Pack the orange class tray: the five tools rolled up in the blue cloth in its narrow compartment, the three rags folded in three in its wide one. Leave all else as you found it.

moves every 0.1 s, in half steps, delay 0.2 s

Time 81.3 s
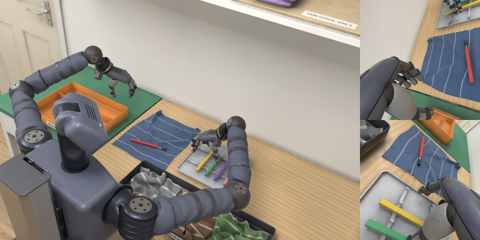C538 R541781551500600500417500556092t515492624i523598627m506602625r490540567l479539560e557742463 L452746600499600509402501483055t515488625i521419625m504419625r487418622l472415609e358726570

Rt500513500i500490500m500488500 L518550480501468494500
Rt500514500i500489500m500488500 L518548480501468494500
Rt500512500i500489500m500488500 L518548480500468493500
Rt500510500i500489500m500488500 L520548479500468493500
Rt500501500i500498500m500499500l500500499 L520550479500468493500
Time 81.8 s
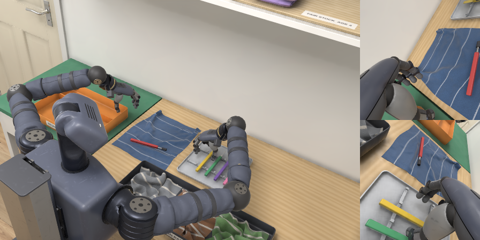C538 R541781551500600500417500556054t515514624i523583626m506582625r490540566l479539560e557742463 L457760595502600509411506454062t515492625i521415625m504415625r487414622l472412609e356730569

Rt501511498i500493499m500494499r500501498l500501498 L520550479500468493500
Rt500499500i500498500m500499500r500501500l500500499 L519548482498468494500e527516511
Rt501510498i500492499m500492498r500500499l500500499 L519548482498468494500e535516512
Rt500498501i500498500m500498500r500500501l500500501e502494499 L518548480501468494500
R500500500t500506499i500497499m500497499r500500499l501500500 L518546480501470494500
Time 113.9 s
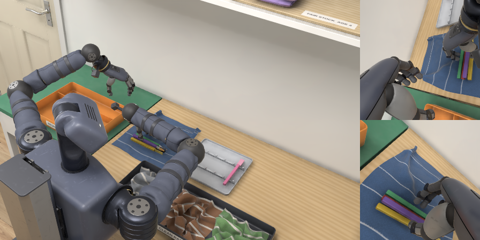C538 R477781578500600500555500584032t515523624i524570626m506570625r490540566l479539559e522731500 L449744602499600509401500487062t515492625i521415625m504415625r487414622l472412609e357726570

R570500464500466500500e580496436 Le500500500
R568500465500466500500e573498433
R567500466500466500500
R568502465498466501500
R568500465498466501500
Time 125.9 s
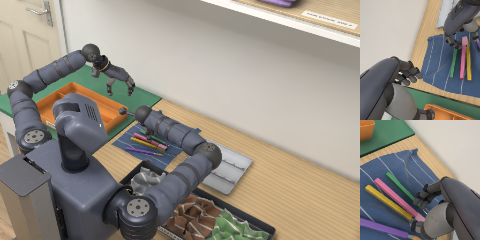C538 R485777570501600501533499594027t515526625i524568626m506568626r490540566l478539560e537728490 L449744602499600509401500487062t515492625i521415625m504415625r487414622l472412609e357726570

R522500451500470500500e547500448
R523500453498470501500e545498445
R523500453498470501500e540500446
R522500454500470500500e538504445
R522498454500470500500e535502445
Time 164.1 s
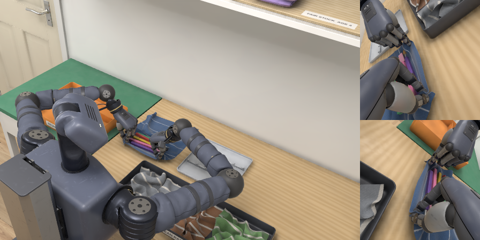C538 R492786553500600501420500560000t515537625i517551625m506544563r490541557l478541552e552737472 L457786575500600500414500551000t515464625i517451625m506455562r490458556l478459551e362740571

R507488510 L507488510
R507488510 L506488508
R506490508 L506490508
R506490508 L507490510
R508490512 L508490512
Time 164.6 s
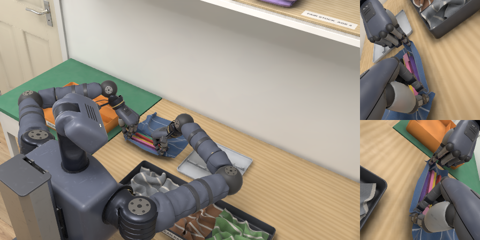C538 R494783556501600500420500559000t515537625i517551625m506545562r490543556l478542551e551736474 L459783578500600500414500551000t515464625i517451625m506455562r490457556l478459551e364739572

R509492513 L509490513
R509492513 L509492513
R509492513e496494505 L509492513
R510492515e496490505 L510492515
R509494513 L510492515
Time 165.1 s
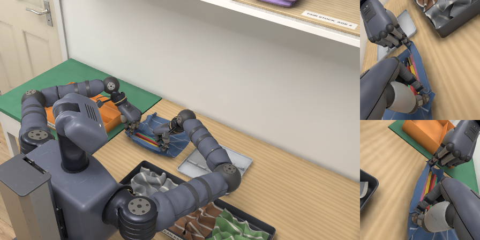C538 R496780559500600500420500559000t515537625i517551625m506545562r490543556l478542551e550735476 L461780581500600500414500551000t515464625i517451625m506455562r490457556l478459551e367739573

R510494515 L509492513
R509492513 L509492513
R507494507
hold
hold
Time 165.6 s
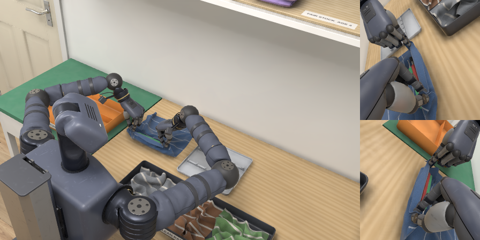C538 R498778563500600500420500559000t515537625i517551625m506545562r490543556l478542551e549734478 L464778585500600500414500551000t515464625i517451625m506455562r490457556l478459551e371738575

hold
hold
hold
hold
hold
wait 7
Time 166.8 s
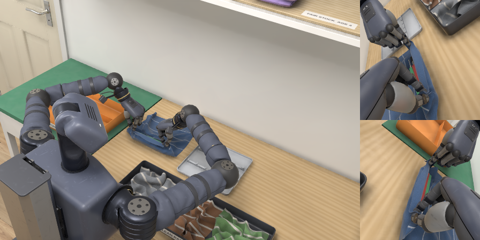C538 R499778563500600500420500559000t515537625i517551625m506545562r490543556l478542551e549734478 L464778585500600500414500551000t515464625i517451625m506455562r490457556l478459551e371738575

R505500507497500502500 L506500508498500501500
R510500515495500503500 L510500515495502503500
R512502518495498503500 L512502518493502505500
R512502518496498505500 L512502518493500505500
R511500517495498503500 L511500517495500503500
R511500517493500505500 L511500517495502503500
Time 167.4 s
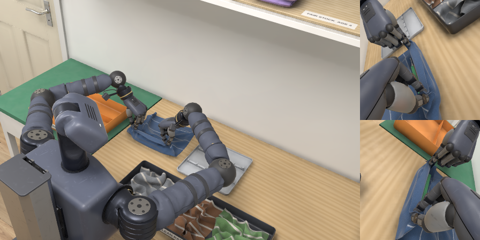C538 R501778566498600497419500559000t515537625i517551625m506545562r490543556l478542551e547734480 L466779588497600496414500551000t515464625i517451625m506455562r490457556l478459551e375739576

R511502517493500505500 L510500518495502503500
R511502517495498503500 L512502518495500503500
R511504517497498502500 L511506517495500503500
R509508513497500502500 L509508513
R509512513 L509510513498500501500
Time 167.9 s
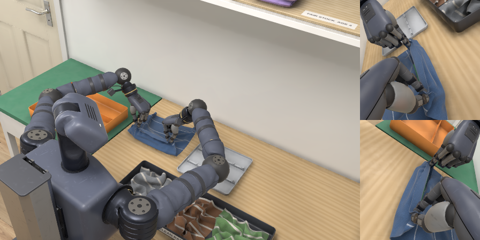C538 R503779571494599492418500558000t515537625i517551625m506545562r490543556l478542551e542735485 L469779593494599491414500552000t515464625i517451625m506455562r490457556l478459551e383739577

R509512513498500501500 L509512513497500502500e518494502
R509510513497500502500 L509512513e521498503
R510510515 L509508513498500501500e520504501
R510510515498500501500 L507510514497500502500e522504500
R509510513498500501500 L509510513e522502500
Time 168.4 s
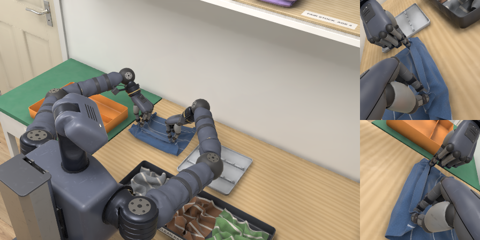C538 R506782574492599489419500558000t515537625i517551625m506545562r490543556l478542551e537737490 L472782597493599489415500552000t515464625i517451625m506455562r490457556l478459551e389739578

R507512510498500501500 L507512510498500501500e517502500
R506514505498500501500 L505514507
R502514503 L503514505
R503514505 L503514505
R503514505498500501500 L503514505498500501500
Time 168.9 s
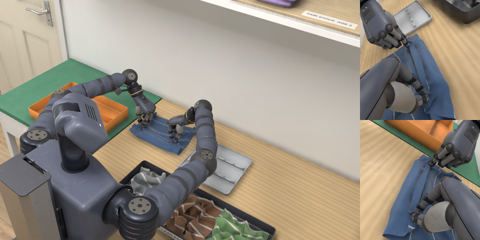C538 R508785577491599487419500558000t515537625i517551625m506545562r490543556l478542551e532738493 L473785599491599487415500552000t515464625i517451625m506455562r490457556l478459551e394740578

R503514505 L503514505
R503514505 L503514505
R505512504 L503514505
R502508503
hold
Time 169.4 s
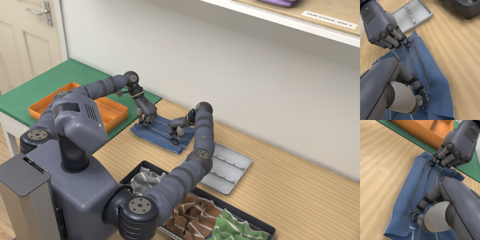C538 R508789578490599487419500558000t515537625i517551625m506545562r490543556l478542551e529739495 L474788601491599486415500552000t515464625i517451625m506455562r490457556l478459551e396742577

hold
hold
R503502501t504531486i506470484m500500501r500500501 L498506501498500501500t504469486i506527485m500500501r500500501
R504500499t502513494i502489494m500499505r500499502l501498502 L498502504t502486494i502508495m500501505r500502503l501501503
R506500498t500492499i499513500m500498510r500498505l500499504 L496502505t500508499i499485500m500501506r500502506l501502507
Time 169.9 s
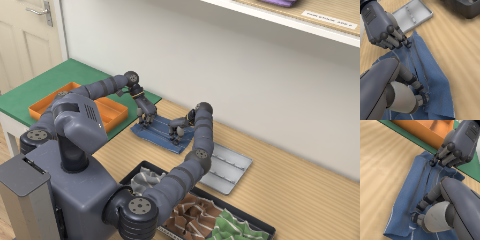C538 R509789579490599487419500558000t515537625i517551625m506545562r490543556l478542551e528739496 L474788601491599486415500552000t515464625i517451625m506455562r490457556l478459551e397742577

R506500498t500484500i498521500m500500508r500498509l500498505 L495502503t500516500i498478501m500502508r500502509l500501505
R505500497t500481500i498523500m500500503r500498507l500499504 L493502505t500519500i497476500m500501507l500501503
R505500497t500487500i499515500m500500502l500500502 L495502503t500512501i498479500m500500505l500500502
R505500497t500496500i500505500m500499503r500500502l500500502 L495502503t500503500i498484499m500500502
R505500497 L495502503m500499501
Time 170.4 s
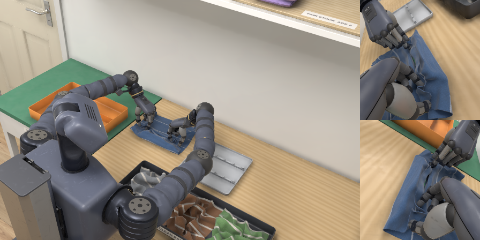C538 R510789578490599487419500558020t515522624i515571625m506544571r490540565l478539556e529740495 L473788602491598485415500552020t515478624i515430625m506457572r490460565l478460557e397742577

R505498497i500499500 L495500503m500500501l500500501
R507498495l501500502 L494498502t500492499i501503500
R507498495 L494498502t501486498i502513500m500500498r500499498l501500500
R505500497 L495498503t502478495i503522498m500500497r500500497l501500498
R505500497 L493500505t502477493i503524496m500500497
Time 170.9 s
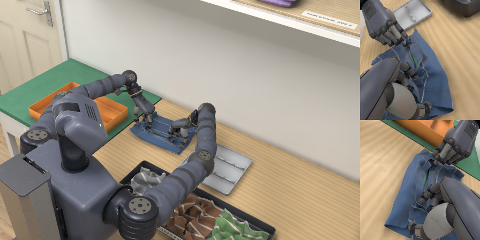C538 R512789577490599487419500558022t515521625i515573625m506543574r490540566l479539559e530740494 L472788603491598485415500552023t515476624i514420624m506457574r490460566l478460559e396742577

R505500497 L495500503t501486496i502514497m500500497r500500497l501500498
L497500502t500497500i500503500m500500497r500500497l501500498
Lt499503502i499497501m500500497l501500498
Lt499504503i499496502m500500497r500500497l500500498
Lt499504502m500500497l500500498
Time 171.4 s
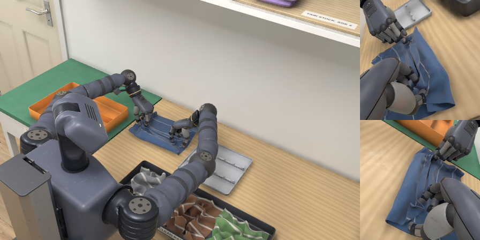C538 R513789576490599487419500558022t515521625i515573625m506543574r490540566l479539559e532740494 L471789604491598485415500552000t517456620i517440623m507457569r490460561l479460556e396742577

Lt499504502i499496501m500499498r500499498l500499499
Lm500499500r500498500
Lm500500502r500499501l500500501
R500492500 L500494500t500502501i500498501m500500503r500500503l500501502
R501482497 L498484501m500501504l500501503
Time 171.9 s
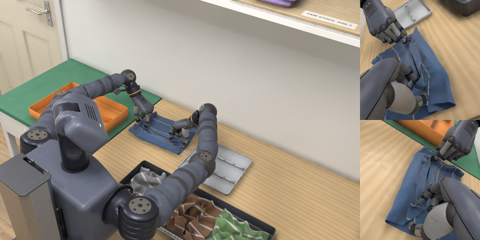C538 R513789576490599486419500558022t515521625i515573625m506543574r490540566l479539559e531740494 L471788604491598485415500552002t515462623i516435624m507456566r490459559l479459554e396742577

R502476496 L497476499r500500503
R503474498 L497474499t500511500i499499500m500500506r500501505l500501504
R503474498e506480501 L498476501t500516500i499495500m500501503
R503474498 L497476502m500500502r499500502l500500502
R505472494501508497500 L494472502503492501500i500496500m500500501r499500501
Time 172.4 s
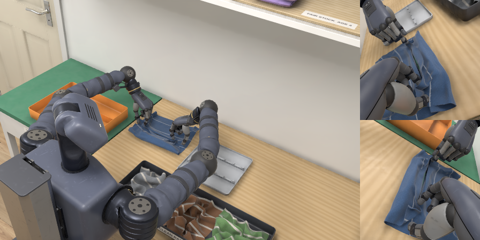C538 R513784576490599487419500558022t515521625i515573625m506543574r490540566l479539559e533738493 L470784604491598485415500552008t515468624i515432625m507457572r491460564l478461558e395740578

R505468487502522496500 L487468499506478498500e453480503
R506466481505530494500 L482466495508470497500
R504464478507532493500 L481464494509470496500
R504464481505530494500 L482464495509470496500
R505466482505530494500 L482466498509468499500
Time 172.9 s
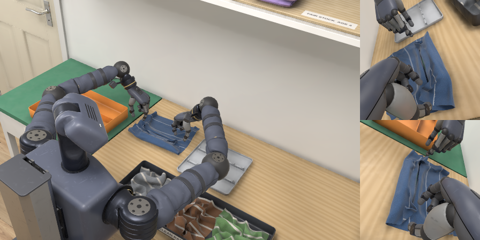C538 R515775573492599491429501571022t515521625i515573625m506543574r490540566l479539559e542733486 L467776604494599488407499538022t515479624i515428625m507457574r490460566l478461559e386736578

R506466481504532492500 L482466498509468499500
R505466479505532494500 L481466496508470497500
R504466481505530494500e521456464 L482466495509470496500
R504466481505530494500e516454470 L483466497511468498500
R504474485504524495500 L486474497506476498500
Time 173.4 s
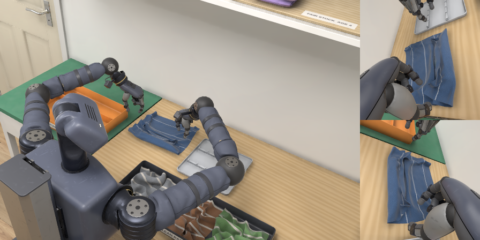C538 R516766568497600498453501588022t515521625i515573625m506543574r490540566l479539559e552725474 L462766603499600496400499509022t515479624i515428625m507457574r490460566l478461559e372732575

R503488493
hold
R499502503500500500500
hold
hold
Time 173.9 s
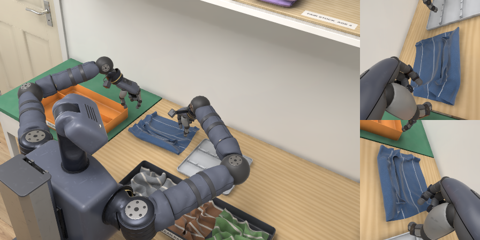C538 R517762566500600500465500594022t515521625i515573625m506543574r490540566l479539559e554719469 L460762603500600500400500495022t515479624i515428625m507457574r490460566l478461559e365730573

hold
R509506516502512499500t500498500i500502500 L511506512502486499500t500502500i500497500
R517514535504526499500 L521514524502472496500
R519516542504532499500t500498500 L526516528502468496500
R519516542504532499500 L525516529504468495500
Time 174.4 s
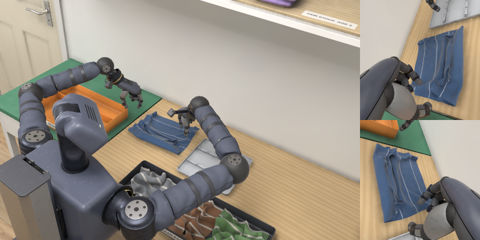C538 R518763568500600501471499596023t515520625i515574625m506543574r490540566l479539559e554718470 L462763605501600501401501488024t515480624i515426625m507457574r490460566l478461559e366730573

R518514541507532500500 L524516527504466495500e509496503
R519516538507532500500 L524516525504466495500
R519516538506532498500 L525514526504468495500
R518516541506532498500 L525518526504468495500
R517516542506530498500 L525518529503468493500
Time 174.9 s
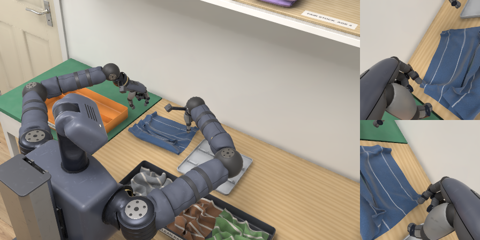C538 R523767580501600506501494600025t515519625i515575625m506543574r490540566l479539559e550719476 L469767612505600504409506459025t515481624i515425625m507457574r490460566l478461559e369730575

R518516541506530498500e472500534 L524516527501466494500
R518516541506532498500e470500530 L525514526502466496500
R518516541507532500500e466506538 L525516526504468495500
R517518539506532501500 L525516526504468495500
R516514538504530499500 L523514526504468495500
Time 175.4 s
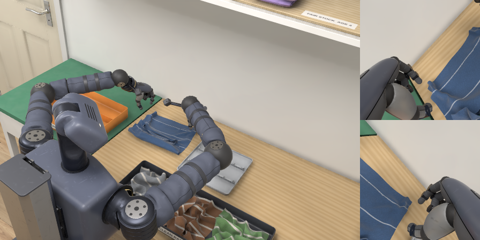C538 R528772591505599511530489595025t515519625i515575625m506543574r490540566l479539559e542719485 L476772620508599508426511433025t515481624i515425625m507457574r490460566l478461559e376732576

R510508522503518498500 L514510517503480498500
L505504504
hold
hold
R500500500
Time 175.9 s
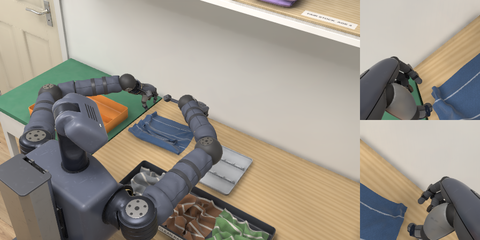C538 R531774598507599512546486588025t515519625i515575625m506543574r490540566l479539559e535722491 L480775625508599511440514421025t515481624i515425625m507457574r490460566l478461559e383734578

hold
R501508504498500501500t500503500i500499500 L499506503497500502500t500498500i500502500
R502522511495500503500t501509499i501493499m500500499r500500499l500500499 L497520507493498505500t501491499i501509499m500500499r500499498l501500499
R505532514492500506500t500503500i500498500m500501500r500499500l500499500 L497532509492496506500t500498500i500502500m499500500r501500500l501500500
R503534515489500505500t500508498i500492499m500500498r500500499l500500499 L498536511492496506500t501491499i501509499m500500498r500500498l501500499
